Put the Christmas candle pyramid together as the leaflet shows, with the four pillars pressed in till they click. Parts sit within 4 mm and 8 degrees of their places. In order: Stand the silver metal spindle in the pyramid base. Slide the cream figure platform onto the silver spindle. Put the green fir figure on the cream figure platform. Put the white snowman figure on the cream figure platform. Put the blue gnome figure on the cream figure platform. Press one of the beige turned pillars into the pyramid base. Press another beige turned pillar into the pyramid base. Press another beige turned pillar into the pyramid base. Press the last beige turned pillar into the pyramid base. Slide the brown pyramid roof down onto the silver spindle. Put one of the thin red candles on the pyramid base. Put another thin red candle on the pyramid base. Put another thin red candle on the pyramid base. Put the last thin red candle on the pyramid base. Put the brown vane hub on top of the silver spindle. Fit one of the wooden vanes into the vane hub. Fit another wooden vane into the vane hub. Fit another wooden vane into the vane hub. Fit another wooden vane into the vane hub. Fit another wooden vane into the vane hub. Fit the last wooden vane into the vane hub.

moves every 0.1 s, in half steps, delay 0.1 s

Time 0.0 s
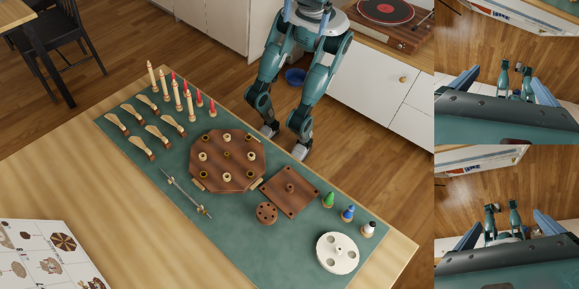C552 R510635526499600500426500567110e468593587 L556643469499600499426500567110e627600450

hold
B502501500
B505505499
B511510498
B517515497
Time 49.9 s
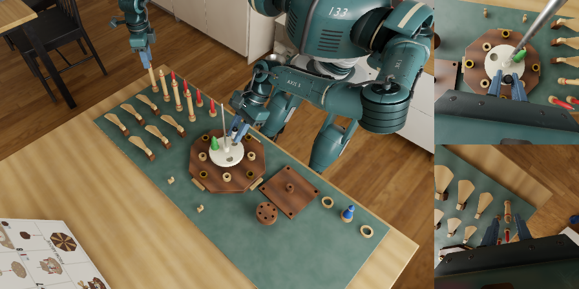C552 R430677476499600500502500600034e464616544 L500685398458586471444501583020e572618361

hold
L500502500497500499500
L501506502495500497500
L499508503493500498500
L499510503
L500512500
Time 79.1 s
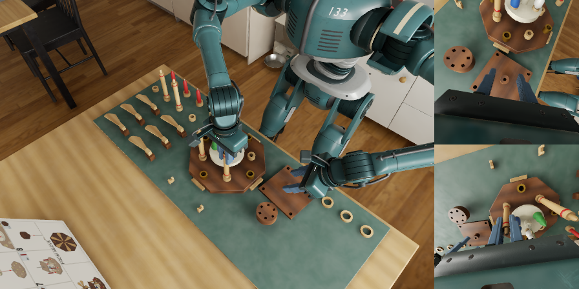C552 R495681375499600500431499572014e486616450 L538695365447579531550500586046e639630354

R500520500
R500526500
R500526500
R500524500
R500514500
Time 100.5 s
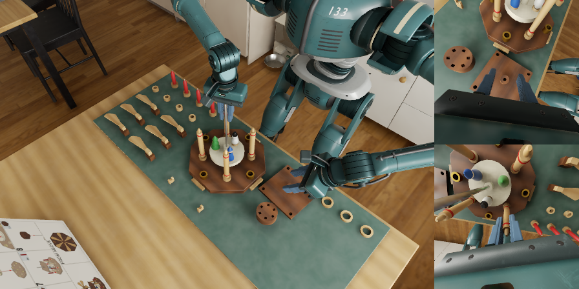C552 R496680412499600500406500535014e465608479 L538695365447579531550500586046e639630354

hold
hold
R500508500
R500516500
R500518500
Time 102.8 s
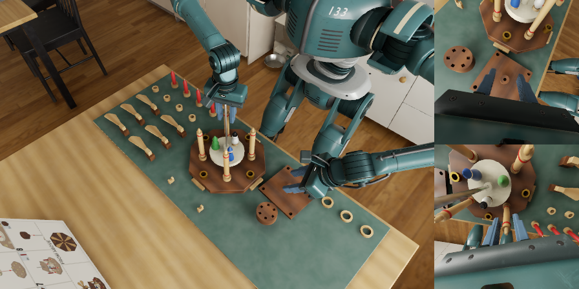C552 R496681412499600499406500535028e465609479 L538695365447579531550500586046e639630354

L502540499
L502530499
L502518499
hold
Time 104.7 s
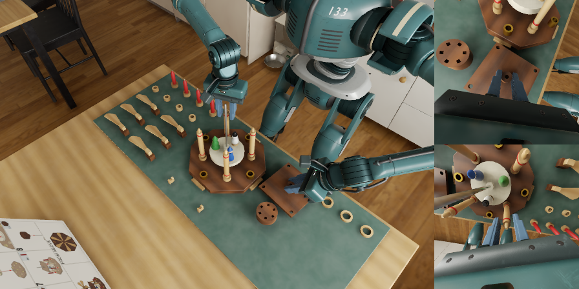C552 R496674412499600499406499535028e466604481 L538697365446579530550501586021e638630354

R509450503476504510500 L473408509500498500500
R514456506469504514500 L468400512
R520456508467504515500 L465402515500498500500e475466493
R523456512466504513500 L461402517500498500500
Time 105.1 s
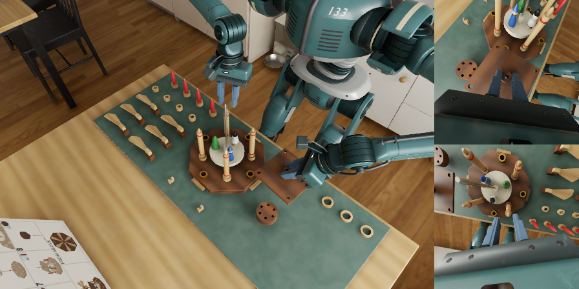C552 R499663413491598481407499538028e465597489 L532678367446579529549501587021e635624353

R523458514466506513537 L459404522500498500500
R523458514467506515500 L455406525500498500500
R523456514467504515500 L452408526500498500500
R523458512467504515500 L447414530500498500500e444452497
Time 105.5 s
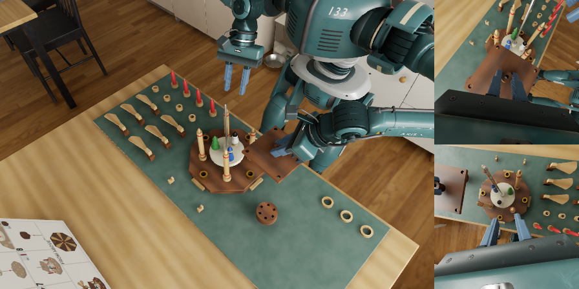C552 R503655415482591462409499541038e466592495 L524661371446579528548501588021e629619352

R521462512469504514500 L444416535
R516470510476504512500 L439422540501496502500
R511480507485502507500 L436428544
R505490503 L434442549500498500500e426454513
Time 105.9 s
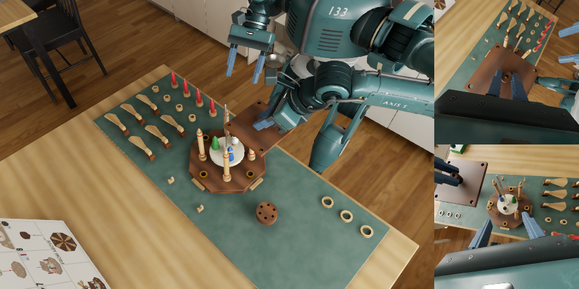C552 R507647418473578444410499543065e468587499 L513643378445579527546501589021e616609352

R503498501498500501500 L431454554500498500500e424456518
R500500500 L437482552e432470518
L448504546
L464518533
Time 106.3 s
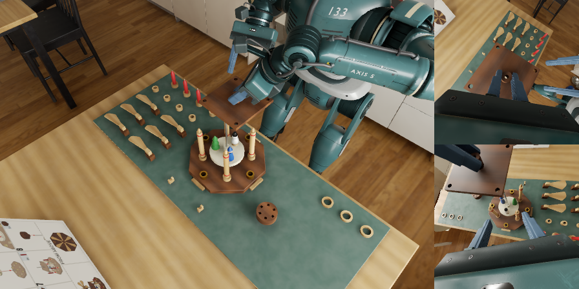C552 R508646418472576442410500544065e469587499 L499634389445579527545501589021e601601355

L481522521500498500500
L492514509
L499506503
hold
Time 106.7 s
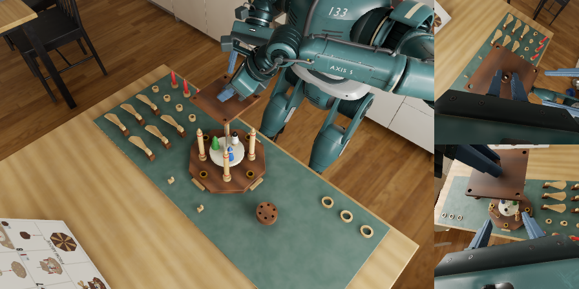C552 R508646418472576442410500543065e469587499 L494637394445579526544501590021e595601357

hold
hold
L502502499501500502500
L503504495
L503508495501500502500
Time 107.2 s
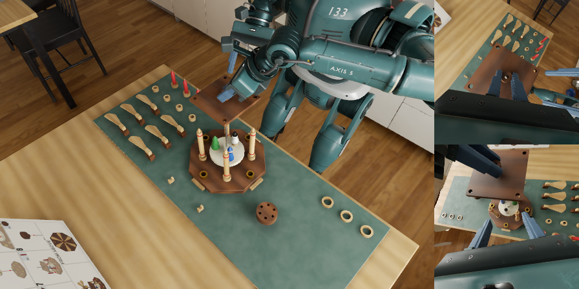C552 R508646418472576442410500543065e469587499 L494638394444579526544501590021e596601356

L501510497
L500510500
L500508500
L500508500
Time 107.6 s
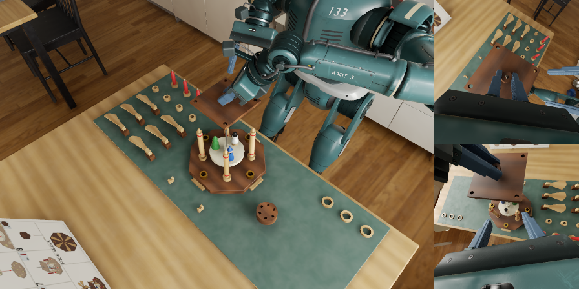C552 R508646418472576442410500543065e469587499 L494640394444578526544502590021e596602356

L500510500
L500510500
L500510500
L500510500
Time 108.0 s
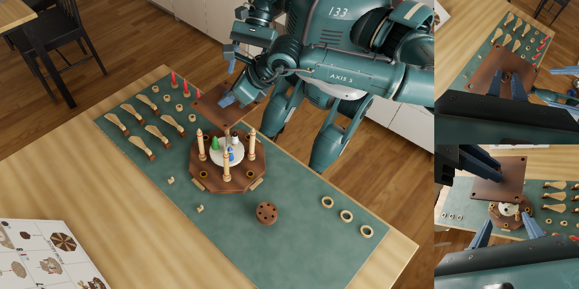C552 R508646418472576442410500543065e469587499 L494642393444578526544502590021e596603355

L500508500
hold
hold
hold
L500508500
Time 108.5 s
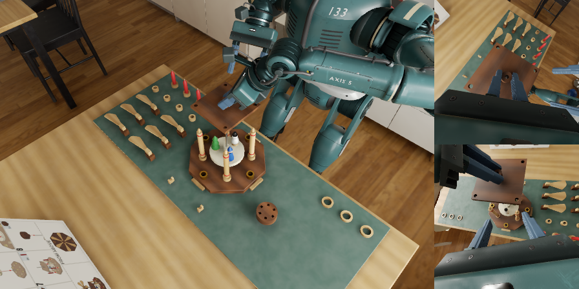C552 R508646418472576442410500543065e469587499 L494643393444578526544502590021e596604355

L500522500
L499542498e499510496
L497556499e496516495
L499566498e496520495
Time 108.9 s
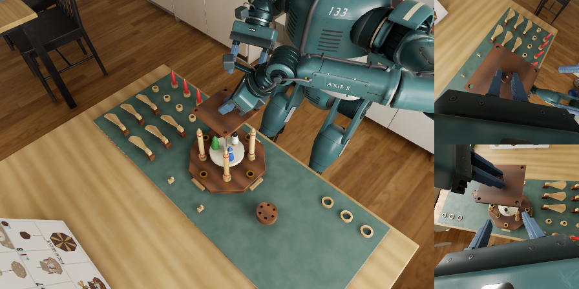C552 R508646418472576442410500543065e469587499 L494649393444578526544502590021e596605355

L500564500
L500548500
L500528500
L500514500
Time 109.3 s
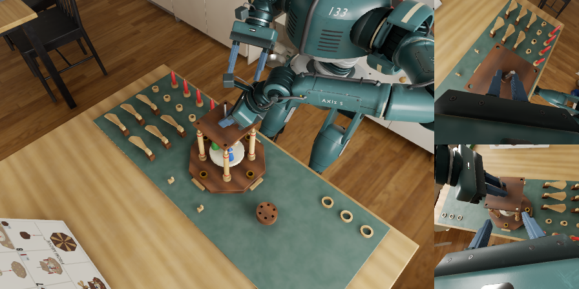C552 R508646418472576442410500543065e469587499 L494661393444578526544502590021e595610354

hold
hold
hold
L503502501500500500509
L503506501
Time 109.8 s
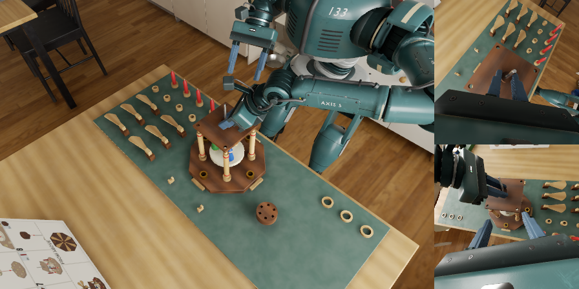C552 R508646418472576442410500543065e469587499 L494662393444578526544502590021e595611354

L503510501
L500510500
L500510500500500500509
L500512500
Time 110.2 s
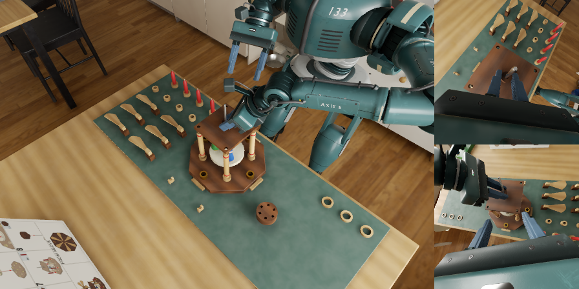C552 R508646418472576442410500543065e469587499 L494664393444579526544502590022e595611353

L500512500
L500512500
L500510500
hold
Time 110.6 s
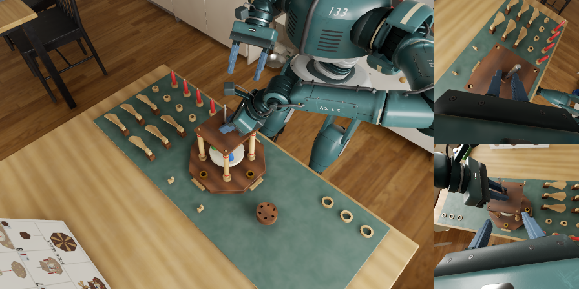C552 R508646418472576442410500543065e469587499 L494667393444579526544502590022e594612353

L500502500
hold
hold
hold
L500500500500500500514
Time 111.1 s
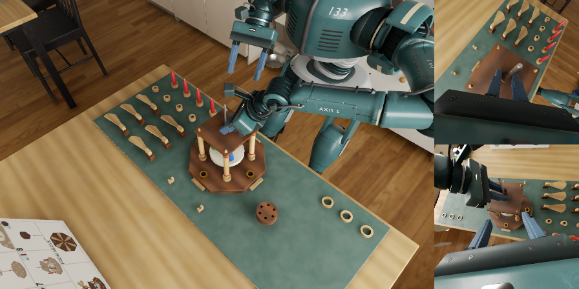C552 R508646418472576442410500543065e469587499 L494667393444579526544502590022e594613353

hold
hold
hold
hold
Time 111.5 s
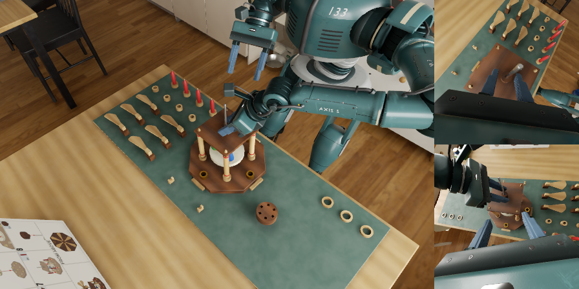C552 R508646418472576442410500543065e469587499 L494667393444579526544502590036e594613353

hold
R496506506502506499469e504492499 L506494498
R490514509506512498500 L511484496
R484524516511520494500 L518472492
R480534521514526491500 L525466486
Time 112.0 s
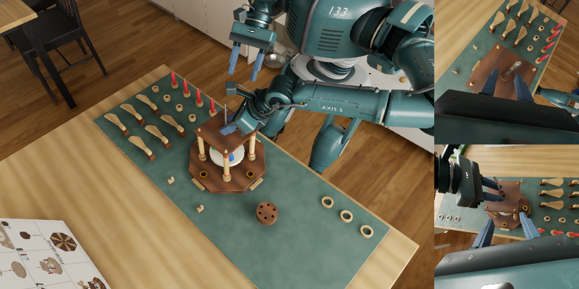C552 R506648420469579447414499551046e469586498 L496664392444579526544502590036e597612353

R475540527517530488500 L530470476
R473542528517532488500 L536482461
R473542526515534487500 L539502439e554514493
R474542525514534485500 L541526424e556524492
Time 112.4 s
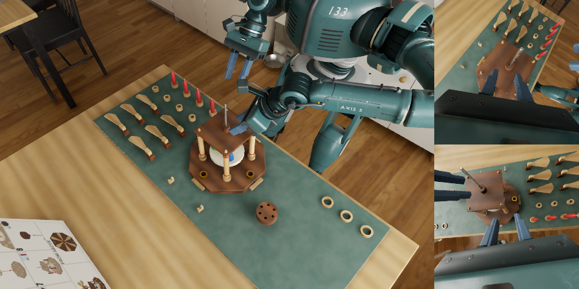C552 R501656425466586462425499567034e468588497 L502660386444578526544502590036e604612352

R477540526514532485500 L538546416e554534493
R477540526514532485500 L535556419502500499540e544540494
R477542526512532484500 L531566421502500499540e532542496
R474540525511532482500 L527570422500500500540e527536498
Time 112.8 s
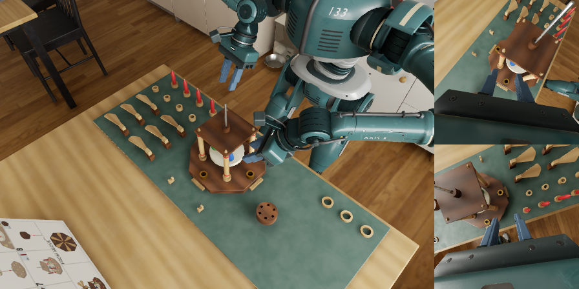C552 R496665430469593479443499582034e466592497 L510670369444578527544501590042e614618350

R476540524509532482500 L525574427500500500539
R478540524509532482500 L522576430
R478540524507534481500 L519572435
R478540524507534481500e486524523 L515564443
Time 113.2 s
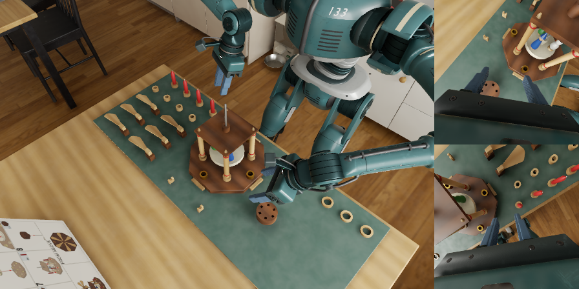C552 R491674436479598493467500594034e462600501 L516687353444578528545500589076e619629350

R478538524505532482500 L511548456
R480538521504532480500 L507534470
R480538521502532480500 L504518486
R479536519503530482500 L501506496
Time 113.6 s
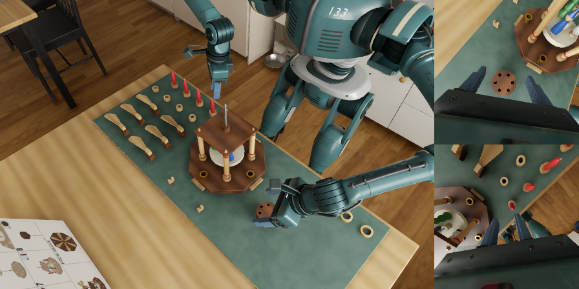C552 R486682441492600499490500600034e459606507 L518695346444578528545500589085e618633350

R484528516502522487500
R489522512499514490500
hold
R499504503499502498500
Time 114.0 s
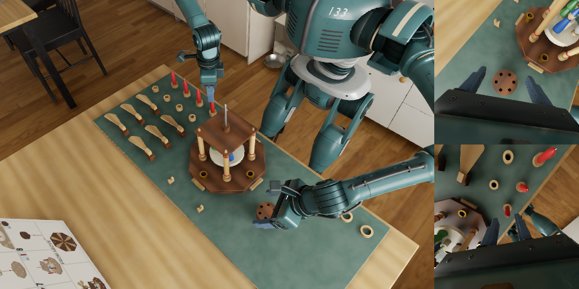C552 R484687443500600500502500600034e458610511 L518695346444578527545501589085e618633350

hold
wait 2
R500510500
R503522501501500502500
R503534501
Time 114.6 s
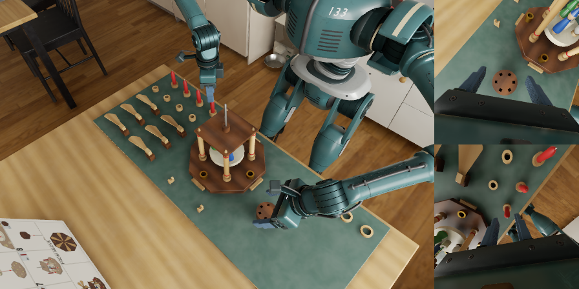C552 R484688443500600500502500600034e457611511 L518695346444578527545501589085e618633350

R503538501
R501532502
R500518500
hold
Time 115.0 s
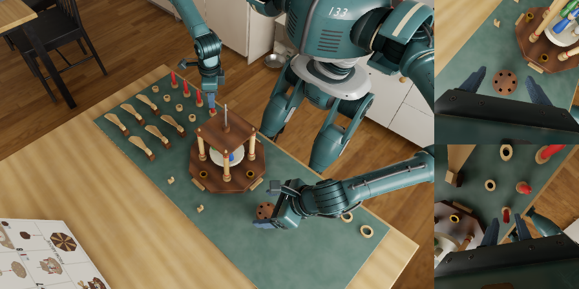C552 R485694444499600500502500600034e457613509 L518695346444579527545501589085e618633350

R500502500
R500500500500498500466
hold
R500500500500500500500
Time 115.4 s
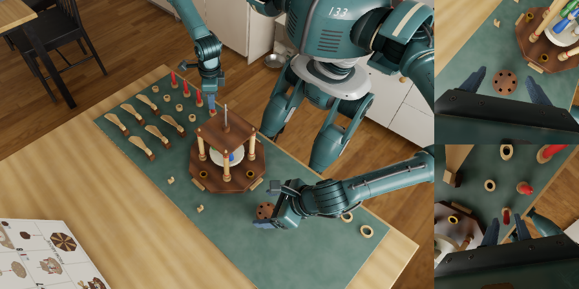C552 R484695444499600500501500600028e457614509 L518695346444578527545501589085e618633350

hold
hold
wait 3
R500492500
R500480500e503484503
